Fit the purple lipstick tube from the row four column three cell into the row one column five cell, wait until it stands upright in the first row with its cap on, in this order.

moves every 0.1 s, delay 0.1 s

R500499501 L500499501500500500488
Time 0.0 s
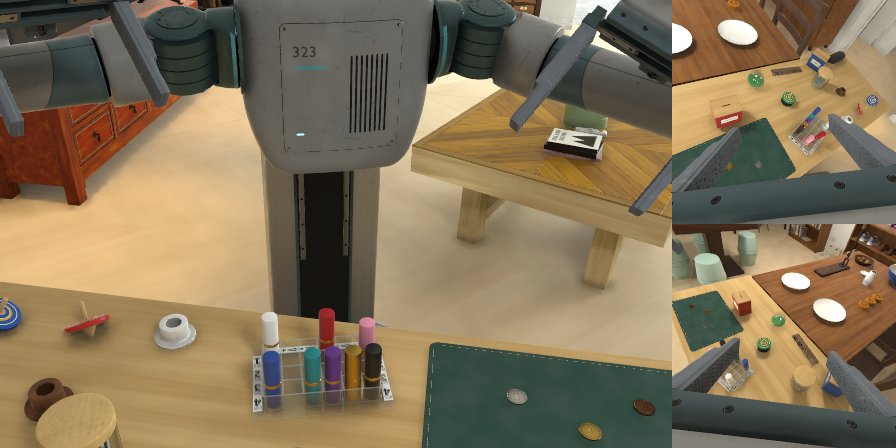C530 R443549390549561437422497437128e347563437 L558561386437568462425461554128e645577448

L497502501500502499500
L491507502500504497476
L481515502499508494500
L470522502499511491463
L462528502499515488500
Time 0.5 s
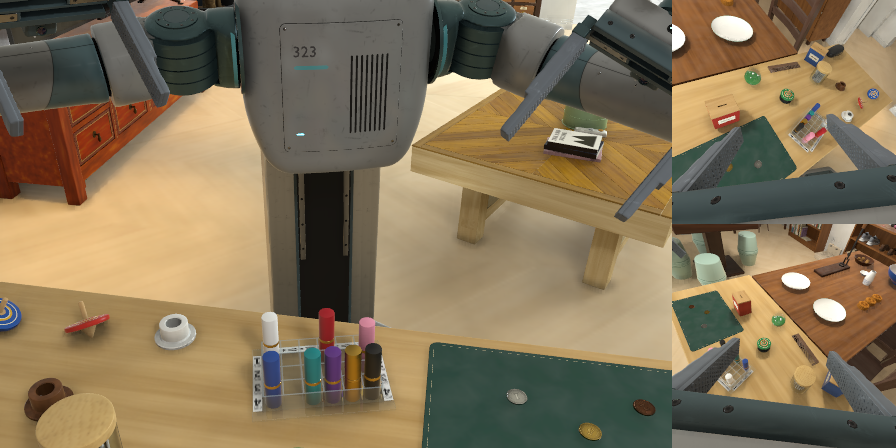C530 R443549390549561437422497437128e347563437 L553565386438571466428465559092e642577444

L456531502499517487487
L454532503499518486500
L453531503498518486488
L452530503498518486500
L452530502498518486487
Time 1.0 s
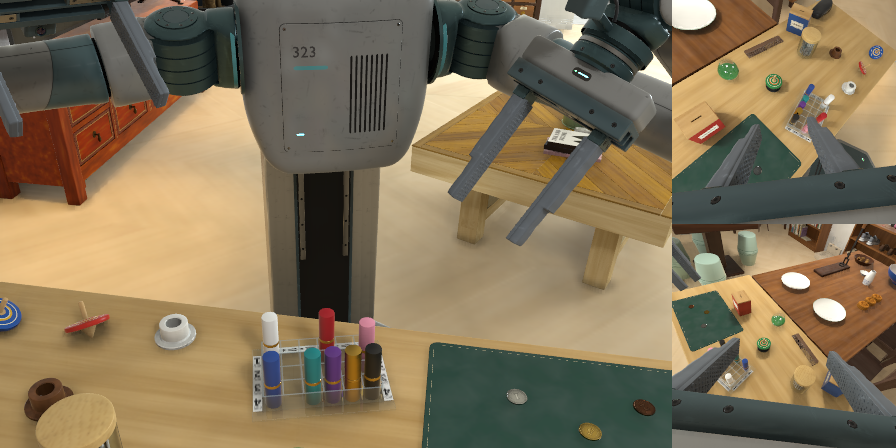C530 R443549390549561437422497437128e347563437 L534578386446582480439479577067e628577429

L452530502499518486500
L453530502499519486488
L454531502498519485500e453491470
L455532502498519485488e454488473
L457534502498518486500e455486476
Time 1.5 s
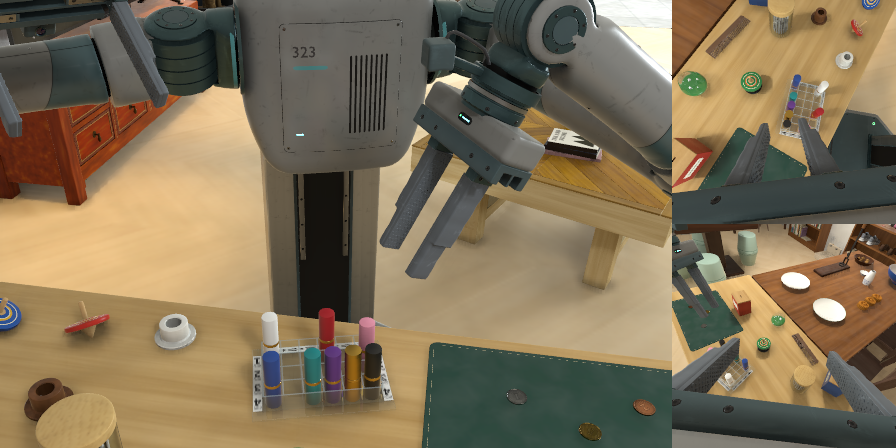C530 R443549390549561437422497437128e347563437 L514591386461591491459491591030e609574416

L459537502498518486500
L465540501498518486500e458492482
L471542501498517487500e465491486
L481539501499515489500e473493490
L489533501499512491500
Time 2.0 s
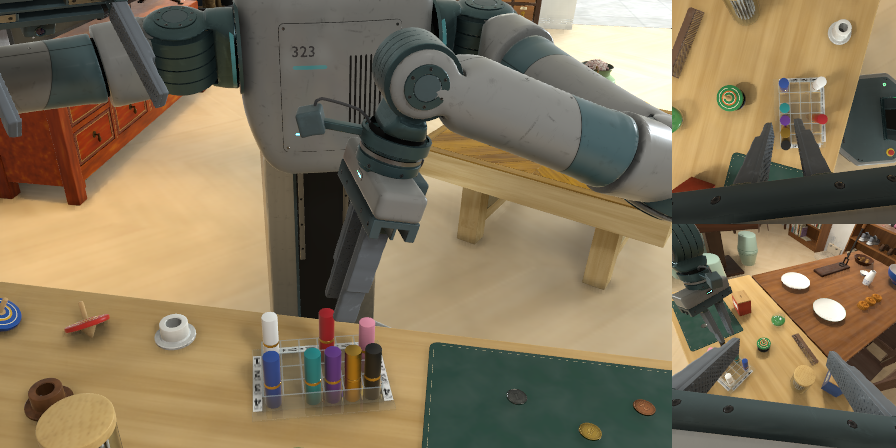C530 R443549390549561437422497437128e347563437 L500607386478597497481499598030e593570408

L496523502499508494500
hold
L501505501
L501501501
hold
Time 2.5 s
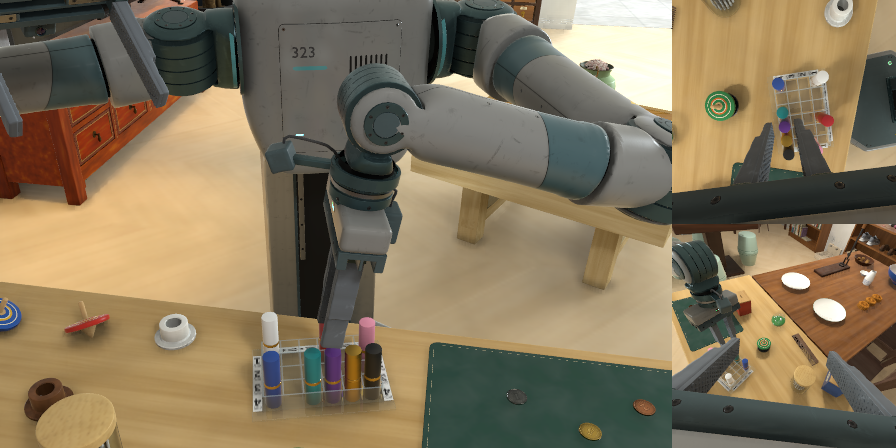C530 R443549390549561437422497437128e347563437 L499614386483598498488500599030e590571407

hold
hold
hold
L501498502
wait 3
L501500501
L501505501
L500512501
L500523501
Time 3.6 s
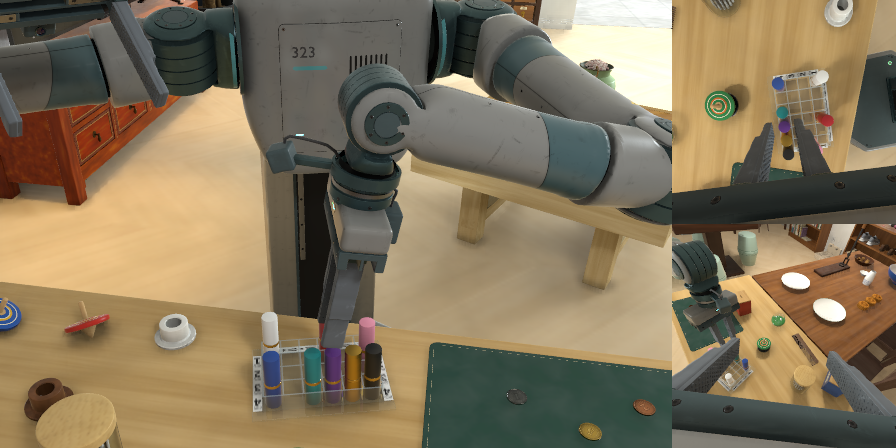C530 R443549390549561437422497437128e347563437 L499614386483598498488500599030e590572408

L500531501
L501536501
L501536501
L501530501500499500500
L500523502
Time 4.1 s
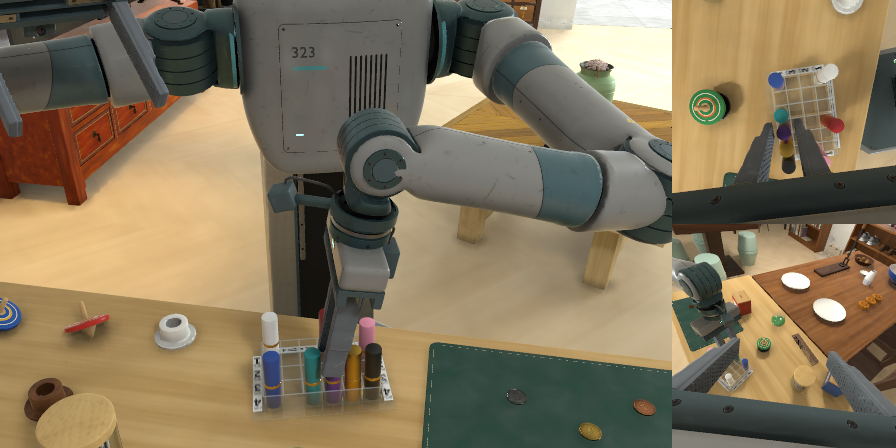C530 R443549390549561437422497437128e347563437 L499627386483598498488500599030e591580409

L501513501
hold
hold
hold
hold
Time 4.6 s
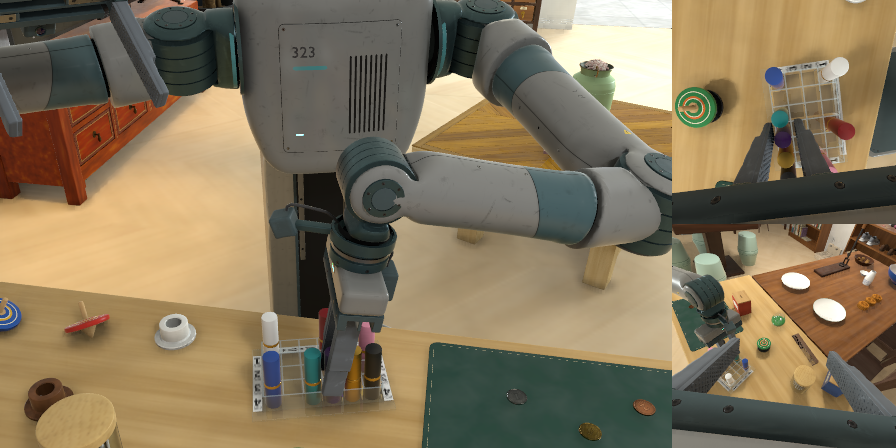C530 R443549390549561437422497437128e347563437 L499632386483599498487500599030e591582410

L500499501500500500470
hold
hold
hold
L501496501
L501491501
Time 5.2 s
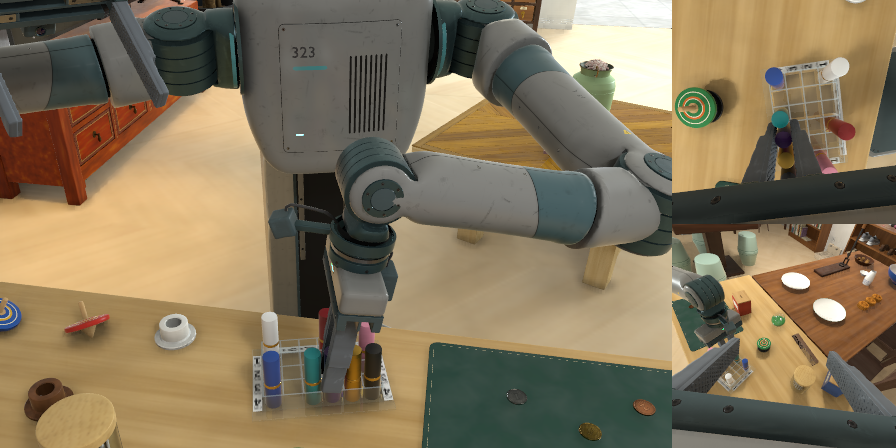C530 R443549390549561437422497437128e347563437 L499632386483599498487500599019e591582409

L501483501
L501475501
L501466501
L501457501
L498453504
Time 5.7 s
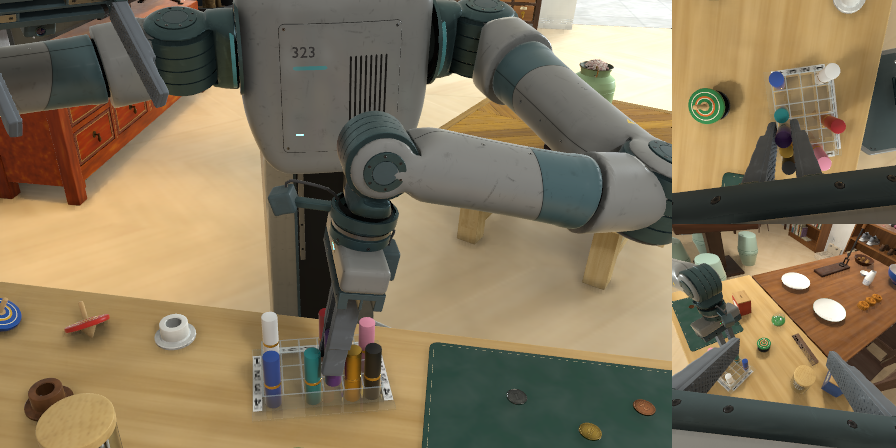C530 R443549390549561437422497437128e347563437 L499622386483599498487500599019e590576408

L494452509
L487460517
L479471527
L473486534
L470500538500501500500
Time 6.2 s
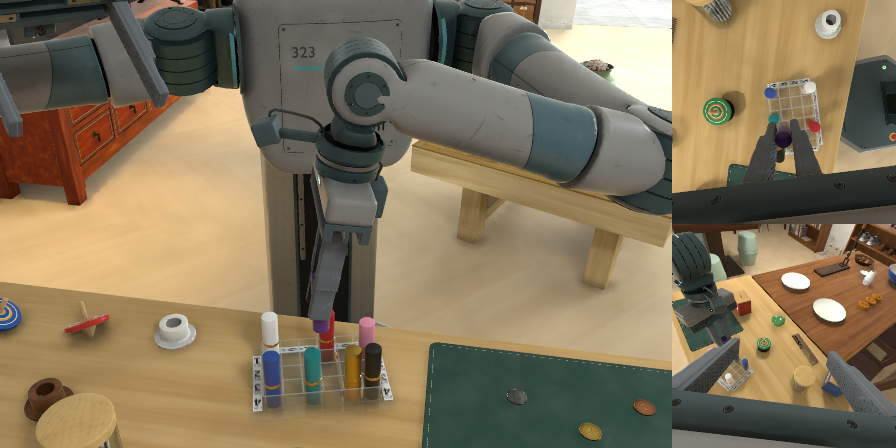C530 R443549390549561437422497437128e347563437 L493607393483599498487500599019e584566406

L473514534
L481528525
L489536515
L496537508
L499531503
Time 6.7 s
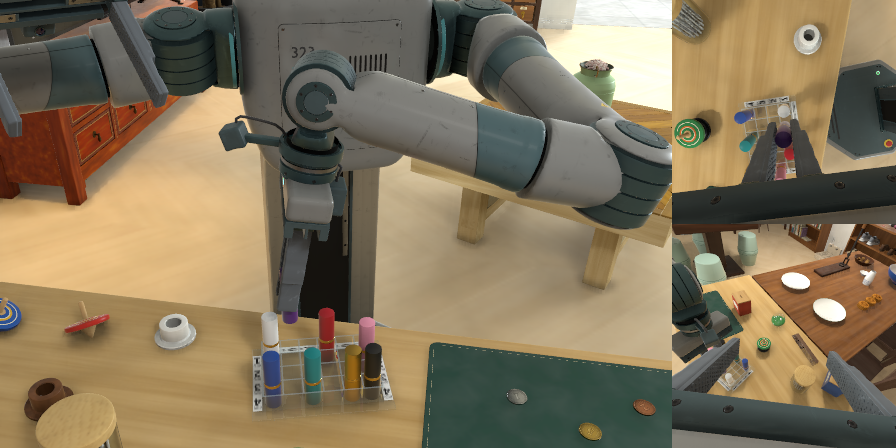C530 R443549390549561437422497437128e347563437 L485618403483599498488500599019e578573405

L500523502
L501515501
L501508501
hold
hold
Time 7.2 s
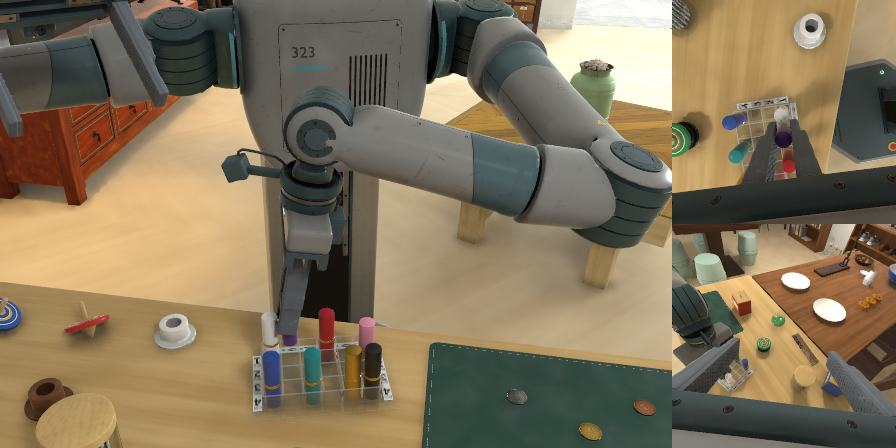C530 R443549390549561437422497437128e347563437 L485624403483599498488500599019e579577406

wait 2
L500501501
L500503501
L500505502
L501506501
L501507501
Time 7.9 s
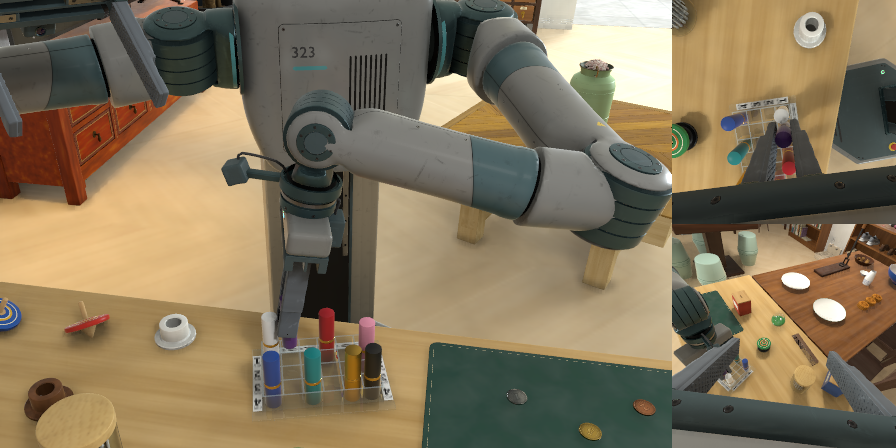C530 R443549390549561437422497437128e347563437 L485626403483599498488500599019e579578406

L501507501
L501506501
L500506501
L500506501
L501506501
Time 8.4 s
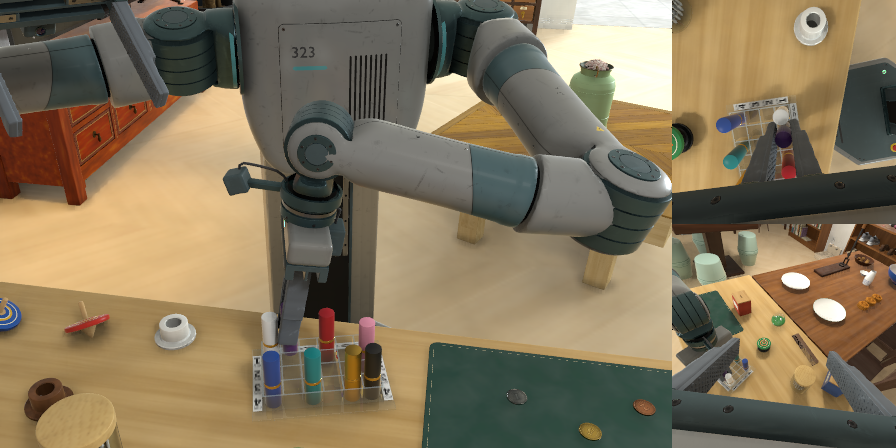C530 R443549390549561437422497437128e347563437 L485629403483599498488500599019e579580406

L501506501
L501506501
L501507501
L500506501
L500504501
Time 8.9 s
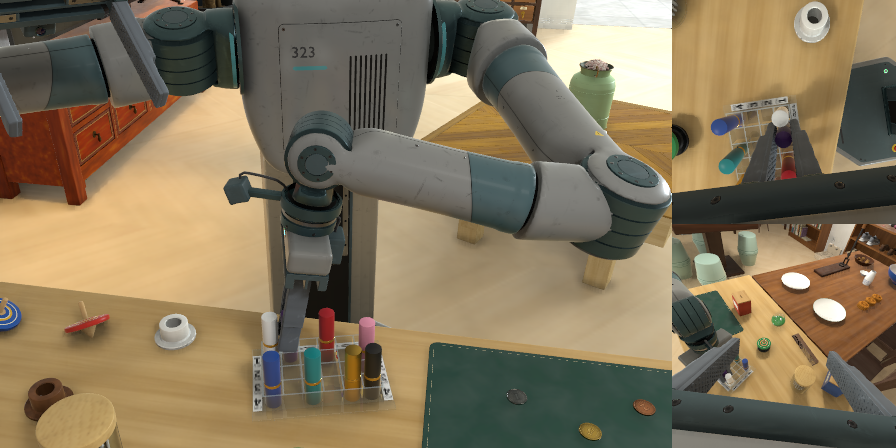C530 R443549390549561437422497437128e347563437 L485632403483599498488500599019e580582407

L500502501500499500514
L500501501500499500511
L500499501
hold
hold
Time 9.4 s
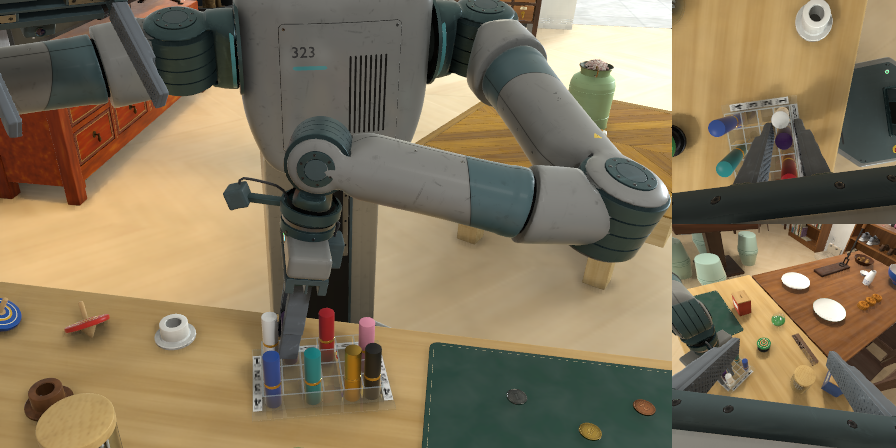C530 R443549390549561437422497437128e347563437 L485632403483599498487500599030e579582407

hold
hold
L501499501
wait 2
L501493501
L501485501
L501474501
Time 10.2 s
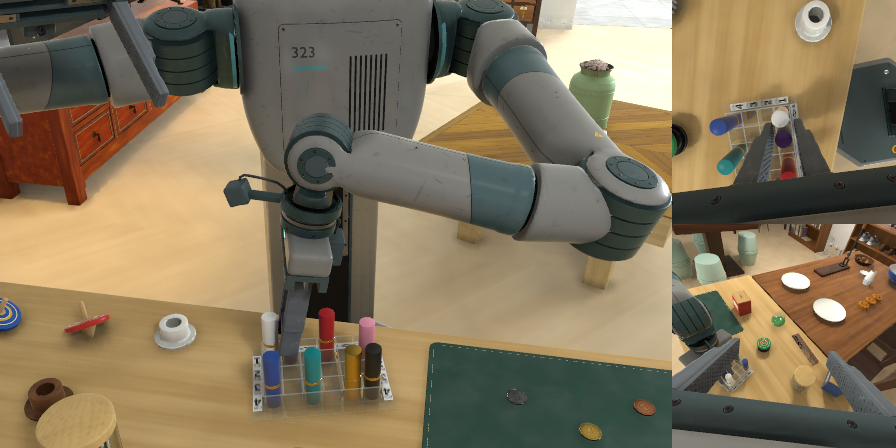C530 R443549390549561437422497437128e347563437 L485631403483599498487500599030e579581406

L501464501
L501455502498500501500
L502448502495500501500
L506445507490499501500
L511446511486498501500
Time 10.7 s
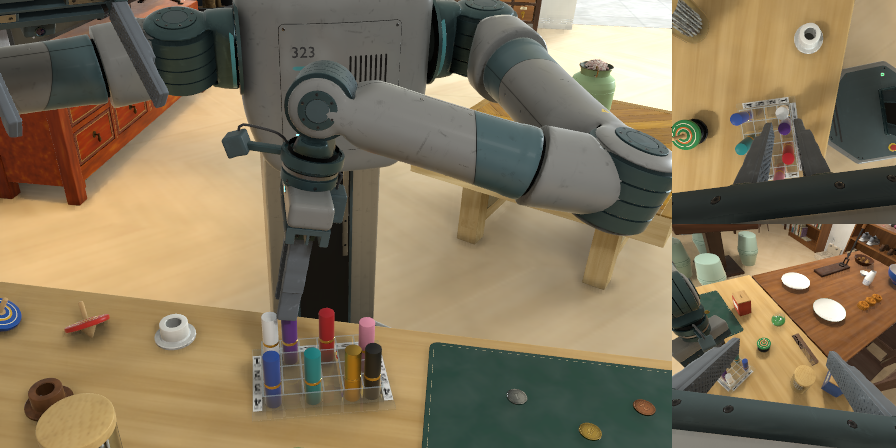C530 R443549390549561437422497437128e347563437 L486613403482598493487505599030e579569405

L514453517485497502500e513453501
Re500500500 L516461519485497502500e515453503
L515472519488498501500e510460504
L512481516491498501500
L508489510
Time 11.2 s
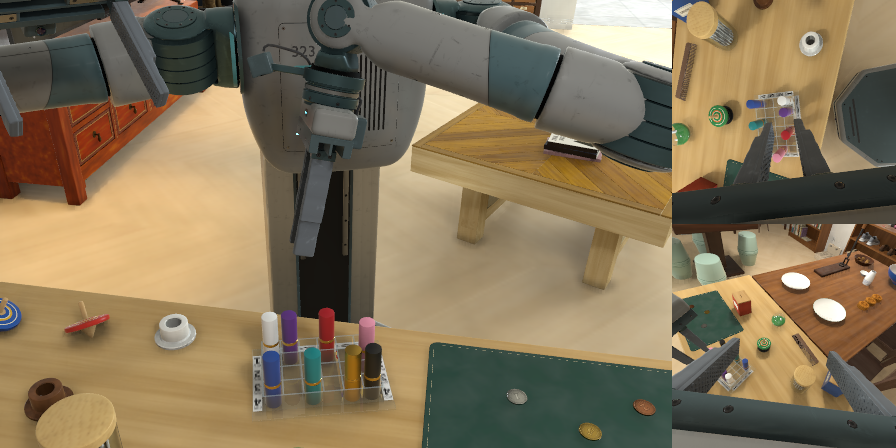C530 R443549390549561437422497437128e347563437 L491598410481594473483524596030e583552406

R501499501
hold
hold
hold
hold
